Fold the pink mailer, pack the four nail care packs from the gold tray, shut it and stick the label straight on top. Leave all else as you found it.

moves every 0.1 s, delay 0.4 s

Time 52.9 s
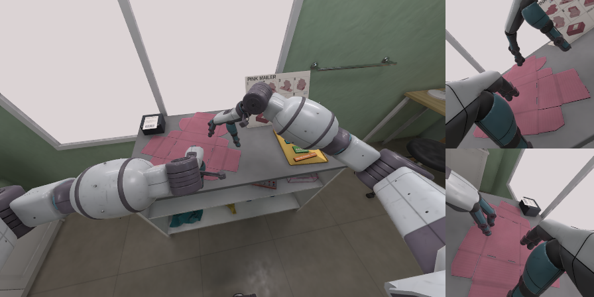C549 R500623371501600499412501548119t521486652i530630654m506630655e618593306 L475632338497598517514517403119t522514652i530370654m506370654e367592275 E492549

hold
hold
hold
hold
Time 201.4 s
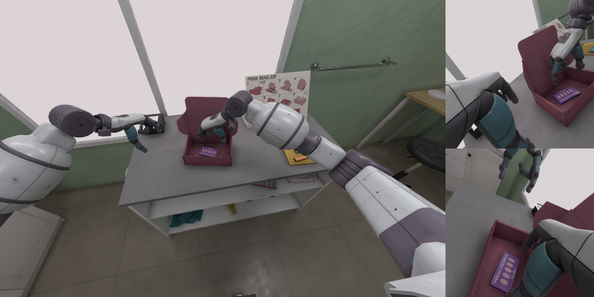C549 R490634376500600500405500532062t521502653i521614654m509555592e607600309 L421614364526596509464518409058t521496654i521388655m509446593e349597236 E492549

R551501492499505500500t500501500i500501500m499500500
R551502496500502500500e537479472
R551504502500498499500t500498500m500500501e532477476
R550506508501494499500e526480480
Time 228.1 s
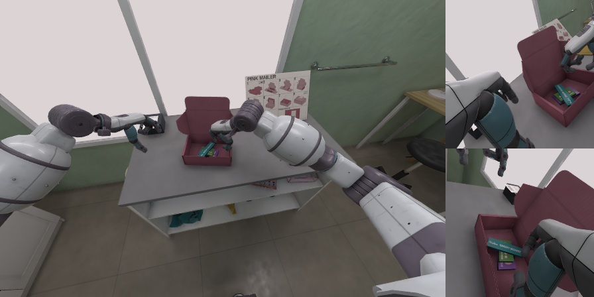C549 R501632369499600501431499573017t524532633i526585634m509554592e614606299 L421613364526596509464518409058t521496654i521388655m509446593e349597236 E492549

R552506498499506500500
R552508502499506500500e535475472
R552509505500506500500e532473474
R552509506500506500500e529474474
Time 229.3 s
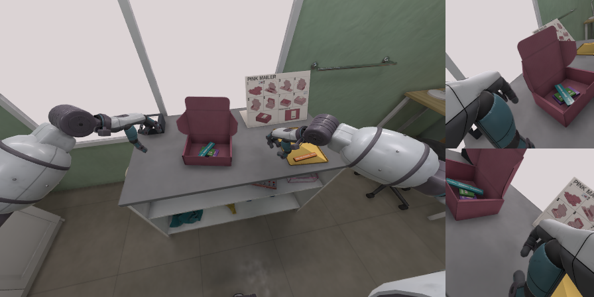C549 R568640366500600500455500589018t524531634i525585635m508554593e659579262 L421614364526596509464518409058t521496654i521388655m509446593e349597236 E492549

R550509506500506500500
R548509505500506500500
R538507504500505499500
R525505503500503499500
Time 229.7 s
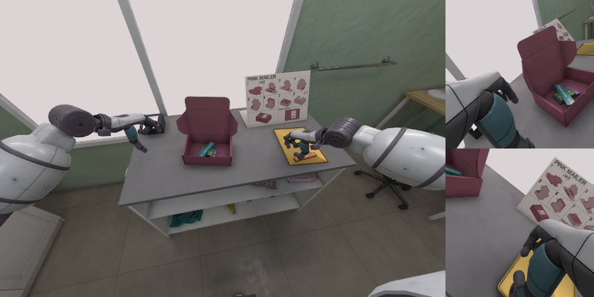C549 R591644369499600500464499593018t524531634i525585635m508554593e666567254 L421614364526596509464518409058t521496654i521388655m509446593e349597236 E492549

R512502501
R504501500
hold
hold
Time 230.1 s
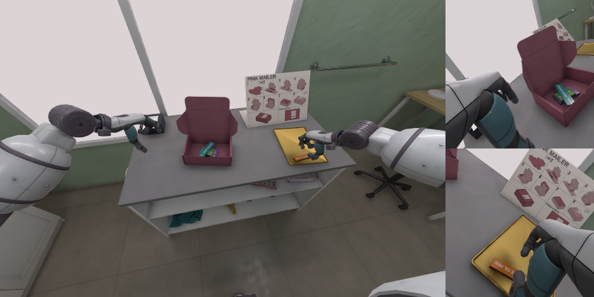C549 R610647371500600500471500596018t524531634i525585635m508554593e669558250 L421614364526596509464518409058t521496654i521388655m509446593e349597236 E492549

hold
hold
R500511500500499500500
R501522500500498500500
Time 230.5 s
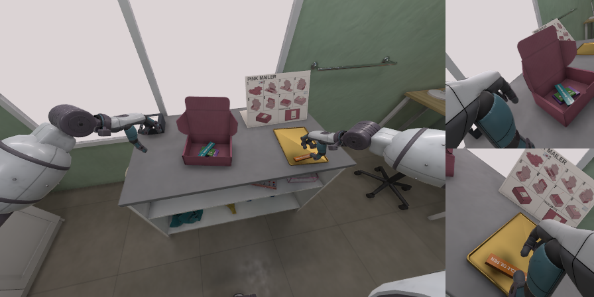C549 R611647371500600500471500596018t524531634i525585635m508554593e669557250 L421614364526596509464518409058t521496654i521388655m509446593e349597236 E492549

R500524500
R500518501
R500512500
R500507499
R500504499
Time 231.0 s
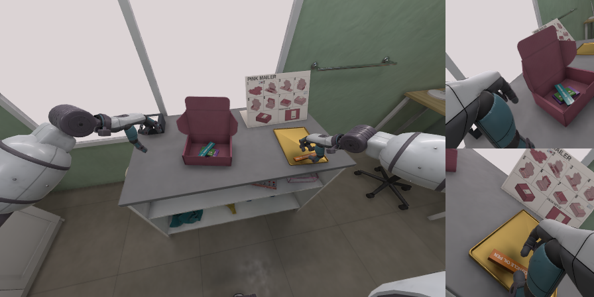C549 R611653371500600500470500595018t524531634i525585635m508554593e668560250 L421614364525596509464518409058t521496654i521388655m509446593e349597237 E492549

hold
hold
R500503500t500502500i500498500
Rt500505500i500495500
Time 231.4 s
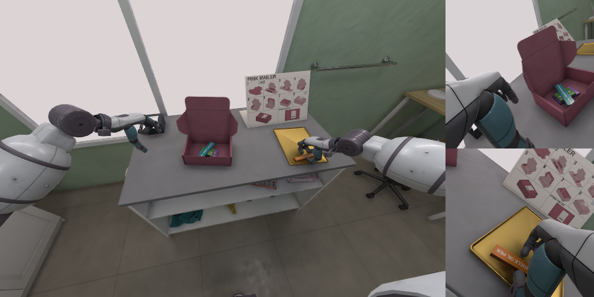C549 R611657371500600500470500595018t524531633i525585635m508554593e668564251 L421613364526596509464518409058t521496654i521388655m509446593e349597237 E492549

Rt500509500i501492500
Rt500511500i501490500
Ri500495500
Rt500495499i500499499
Rt501497498i501497498m500500498
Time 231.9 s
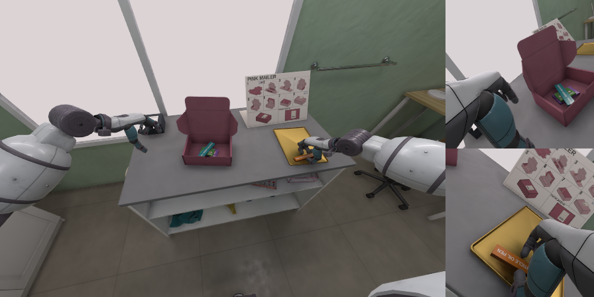C549 R611657371500600500469500595014t524534633i526582635m508554593e668564251 L421614364526596509464518409058t521496654i521388655m509446593e349597237 E492549

R501502500t501500498i501494497m500499496
Rt501503499
Rt501506499i501494498m500500496
R500500499t501507498m500500496
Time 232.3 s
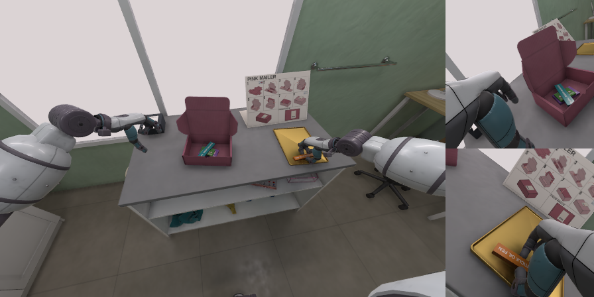C549 R611658371500600500470500595008t524537633i526578635m508554593e668564251 L421614364526596509464518409058t521496654i521388655m509446593e349597237 E492549

R500496500i501494498m500500496
R498491500m500500496
R492485499500499500500i501493498m500500496
R483483498500498500500m500500496
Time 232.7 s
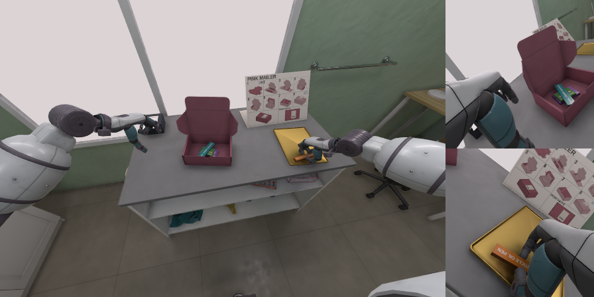C549 R611658371500600500470500595007t524537632i527576635m508554588e668564251 L421614364526596509464518409058t521496654i521388655m509446593e349597237 E492549

R470484497500497500500
R458486496500496500500m500501497e495511509
R452488496500495500500
R450489495500495500500
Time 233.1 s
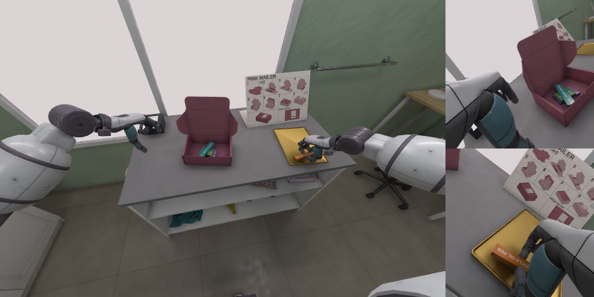C549 R608652370500600500468500595007t524538632i527576635m508554582e668562251 L421613364525596509464518409058t521496654i521388655m509446593e349597237 E492549

R449490494500495501500m500501499
R450490494500495501500
R450489495500494500500
R450490495500494500500
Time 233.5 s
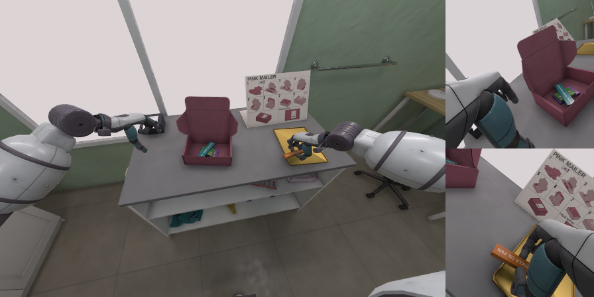C549 R591648369500600500463500593007t524537632i527576635m508555579e666566253 L421613364525596509464518409058t521496654i521388655m509446593e349597236 E492549

R450490495500495500500
R450490494500495500500
R450489495500495500500
R450489495500495500500e475523526
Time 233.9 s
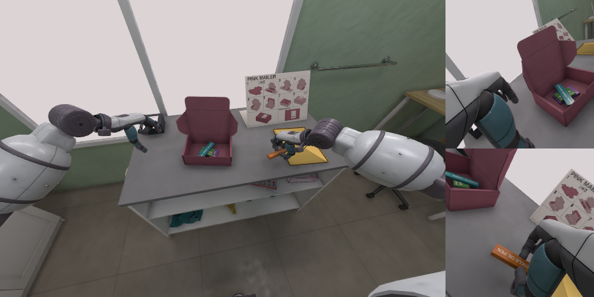C549 R569643366500600501455499590007t524537632i527575635m508555579e661578260 L421613364525596509464518409058t521496654i521388655m509446593e349597237 E492549

R449491496500493501500e472520528
R449492498500492500500
R450495502500490500500
R449497504500487500500
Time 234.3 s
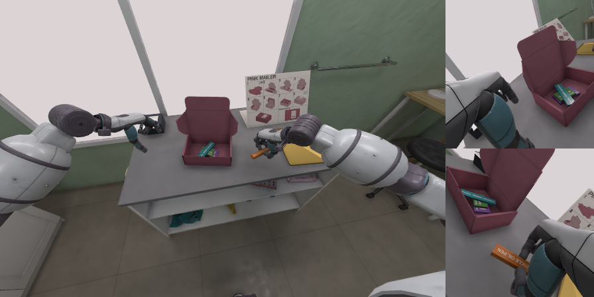C549 R547639364500600500449500586007t524537632i527575635m508555579e651590269 L421613364525596509464518409058t521496654i521388655m509446593e349597237 E492549

R449498506500486501500
R449498507500487501500
R450499510500490500500
R452498515500493500500
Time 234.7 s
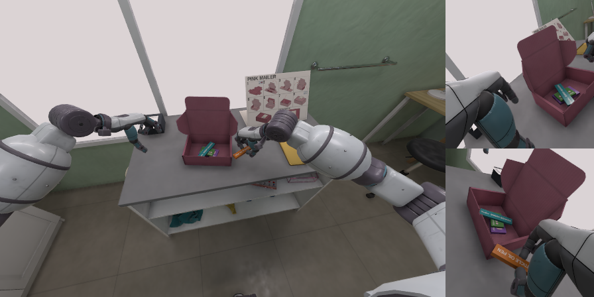C549 R522636364500600500435500576007t524537632i527575635m508555579e634601285 L421614364525596509464518409058t521496654i521388655m509446593e349597237 E492549

R454499520500496500500
R456500524
R462505523
R470512519e471504514
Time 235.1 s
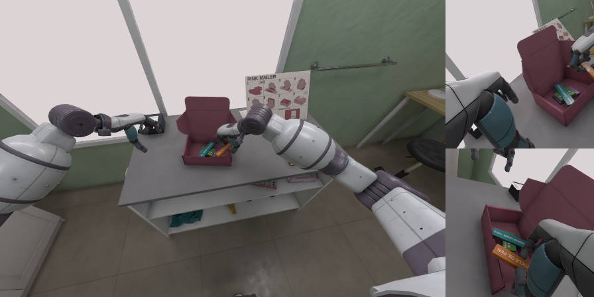C549 R503636368500600500425500566007t524537632i527575635m508555579e621605295 L421613364525596509464518409058t521496654i521388655m509446593e349597237 E492549

R481523511501500501500
R492531505
R499530501
R501523500
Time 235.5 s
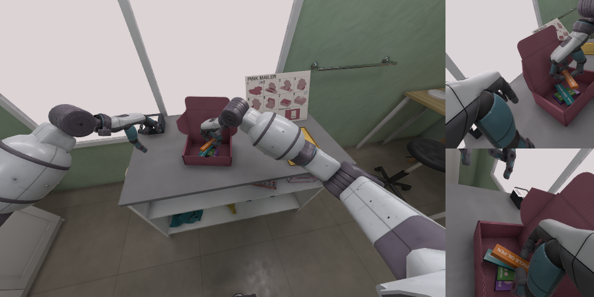C549 R485637378500600499423501564007t524537632i527575635m508555579e602608306 L421614364525596508464518409058t521496654i521388655m509446593e349597236 E492549

R501514500
R501509500
R500503500
hold
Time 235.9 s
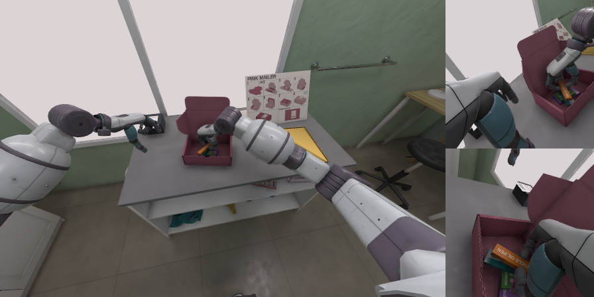C549 R481648380500600500423500564007t524537632i527575635m508555579e597612306 L421613363525596509464518409058t521496654i521388655m509446593e349597236 E492549

hold
hold
R500500500500500500500
hold
hold
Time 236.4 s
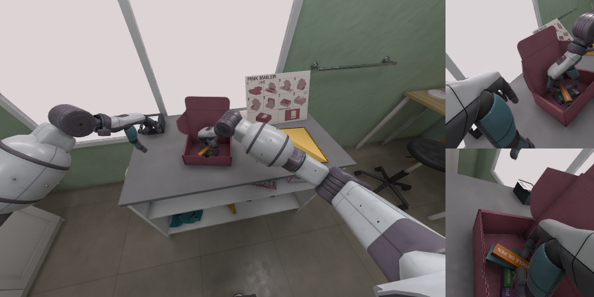C549 R481651380499600501423499564008t524537632i527575635m508555579e597613304 L421613364525596509464518409058t521496654i521388655m509446593e349597237 E492549

hold
R500500500
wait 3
Rt501506499i501494497
Rt500503500i500497499
Rt500500499i500499500
Rt500500499i500501500
Rt500499500
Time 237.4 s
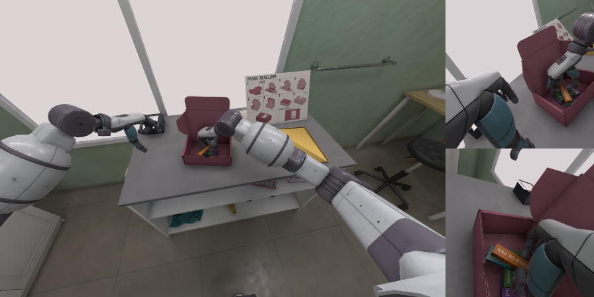C549 R481651380499600501423499564008t524537632i527575635m508555579e597613304 L421613364525596509464518409058t521496654i521388655m509446593e349597236 E492549

Ri500501500
Rt500498500i500501500
Rt500495500i499506500m500500501
Rt500494500i499508499m500499507
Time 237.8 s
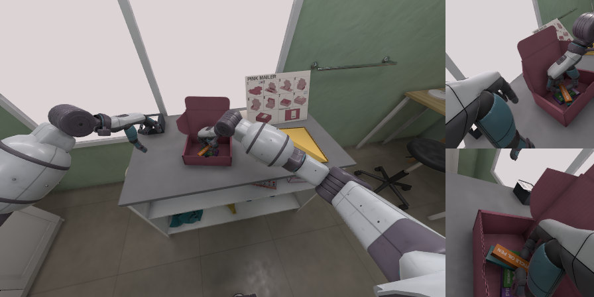C549 R481651380499600501423499564009t524536632i526576636m508555579e597613304 L421613364525596509464518409058t521496654i521388655m509446593e349597237 E492549

Rt500497500m500498509
Rt500501501i499503500m500498509
R500501500t500503500i500499500m500500507
Rm500501505
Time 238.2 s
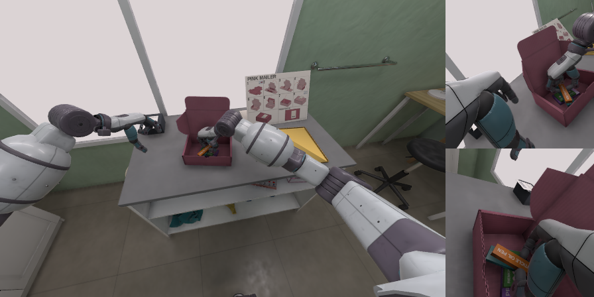C549 R481651380499600501423499564012t524534633i526578636m508555579e597613304 L421613364525596509464518409058t521496654i521388655m509446593e349597236 E492549

R501501500
R501500500
R500499500m500500501
R500498500
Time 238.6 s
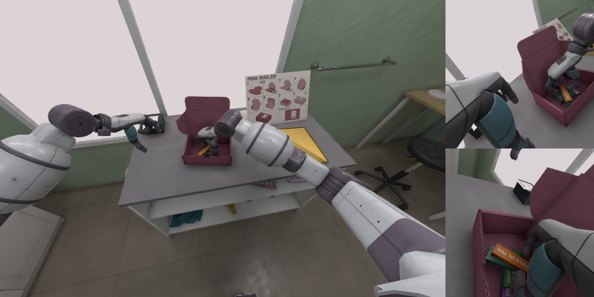C549 R481651380499600501423499564017t524532633i525585635m508553589e597613304 L421613364525596509464518409058t521496654i521388655m509446593e349597236 E492549

hold
hold
R500499500
R500492500
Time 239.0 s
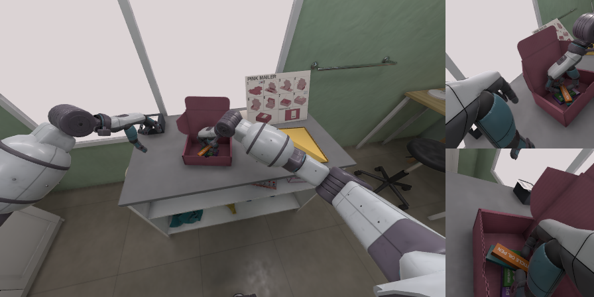C549 R481651380499600501423499564015t524533633i526583635m508554592e597613304 L421613364525596509464518409058t521496654i521388655m509446593e349597236 E492549

R500483500
R500472500
R500465499
R500468500499500499500
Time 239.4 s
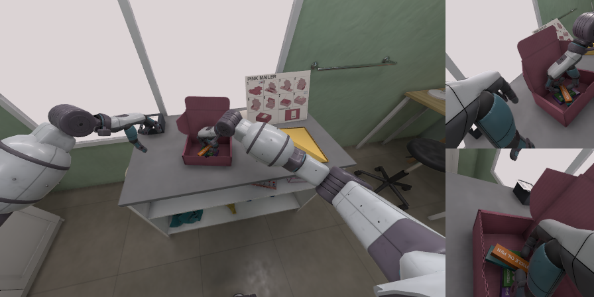C549 R481650380499600500423499564015t524533633i526583635m508554593e597613304 L421613363525596509464518409058t521496654i521388655m509446593e349597236 E492549

R500478500
R500490500
R500497500500500500500
R500500500
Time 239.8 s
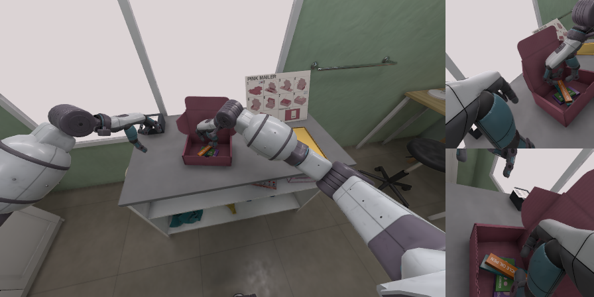C549 R481638380499600501423499564015t524533633i526583635m508554593e597610307 L421613364526596509464518409058t521496654i521388655m509446593e349597236 E492549

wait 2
Lt500503500i501497500m500499504
Lt500508500i504491500m499496523
Lt500513499i507487500m497471550
Lt500514498i507487499m497434554
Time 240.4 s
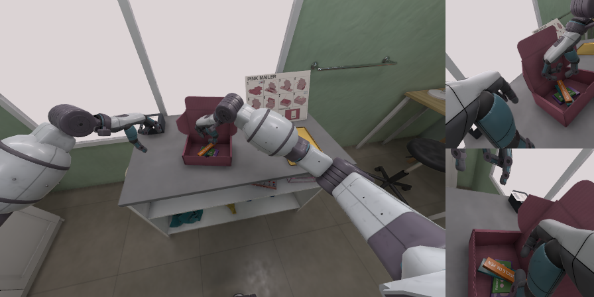C549 R481634380500600500423500564015t524533633i526583635m508554593e597607309 L421613364525596509464518409058t521496654i521388655m509446593e349597236 E492549

Lt500510498i505491498m498436536
Li502496499m500456512
Lm501480501
Lm500489500
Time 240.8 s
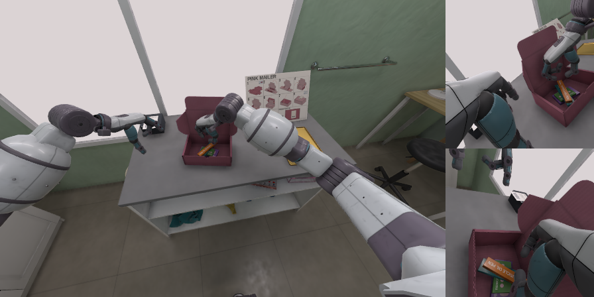C549 R481634380500600500423500564015t524533633i526583635m508554593e597607309 L421613364525596509464518409090t521508653i527374655m506421643e349597236 E492549

hold
hold
hold
R502497499501503501500t500496500i499504500 L503501500500503501500t500491502i500505501m500503500
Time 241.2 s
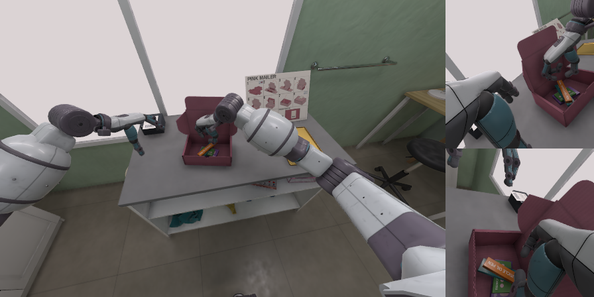C549 R481634380500600500423500564015t524533633i526583635m508554593e597607309 L421613364525596509464518409119t521513652i529370653m506373655e349597236 E492549

R504494498501507501500t500494500i499506500 L507503501500507502500t500487502i500509501m500506500
R506491496501512501500 L513504502500511503500t500485502i500511501m500510500
R508488494502516502500 L517506503500515505500t500487500i501511500m500511500
R509487493503518502500 L518506503500517505500t500490500i501510500m500511500
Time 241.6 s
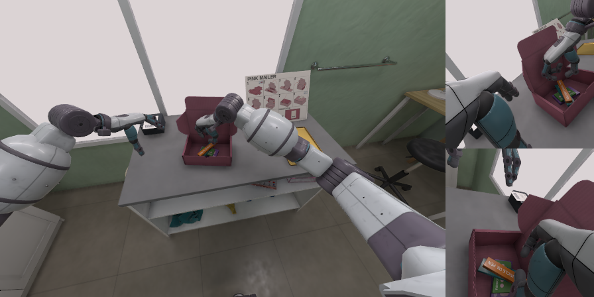C549 R482633380499600501424499566016t524533633i525584635m508554593e597608309 L422614363525596508462518409119t521512652i529372654m505370655e350597237 E492549

R510486493503518502500 L519506503501518505500t500491500i500510500m500511500
R509482495502518501500e500502499 L519507503501518505500t500491500i500510500m500511500
R509480497501519501500e496499503 L519507503500517505500t500489500i500511500m500511500
R509476499500519501500 L518507504500517506500t500491500i500511500m500511500
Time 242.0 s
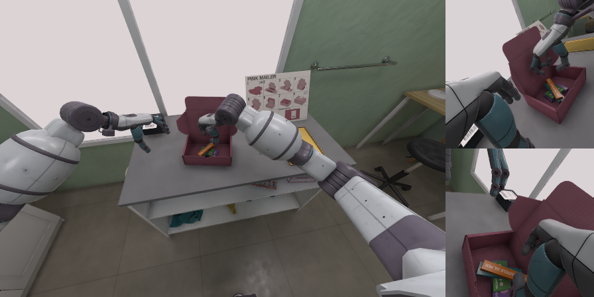C549 R484629378497600503438496578024t524528633i525589635m508554593e599609307 L427616364521598504446515417092t521496654i530385655m506381655e352598242 E492549

R509474500499518501500 L519507503500518506500t500498500i500504500m500506500
R509471501499517501500 L519506503501518505500t500499500i500504500m500505500
R509469502499517501500 L519506503501517505500t500502500i500501500m500501500
R508463505500516501500 L520507502500517505500t501494499i500506499m500502499
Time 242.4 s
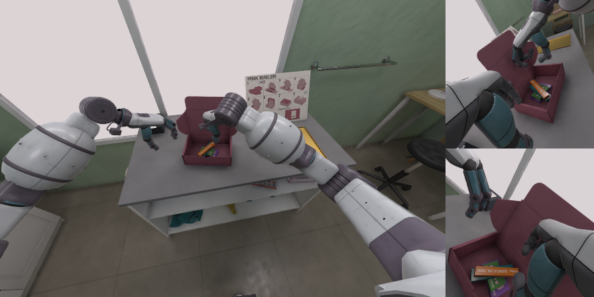C549 R488621376496600507462492592024t524527633i525589635m508554593e599611305 L435619365514599501425511435068t521485654i530398655m506395655e357599252 E492549

R507457508500514501500 L519507503500517505500t500501500i500501500m500502500
R506454515499511501500e484477523 L518510503500516505500t500499500i500501500m500501500
R504456521499508501500 L516515502500515505500i500498500m500502500
R503464531498504501500 L511527501501510503500t500499500
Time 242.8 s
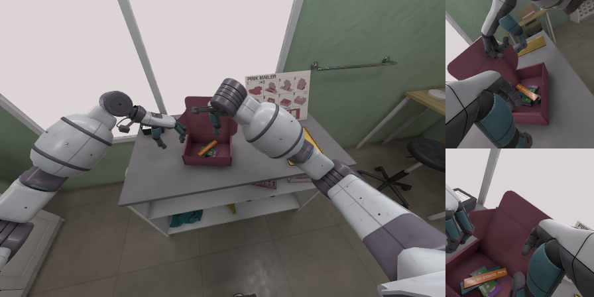C549 R492608377494600507488492599024t524527633i525589635m508554593e594610309 L443622367505600499410504457061t521483654i530402655m506400655e363599263 E492549

R501476537497501500500 L506539501500505502500
R500488533496500500500 L502544500500502501500
R500496525497500500500 L500542500
R500501513 L499534499
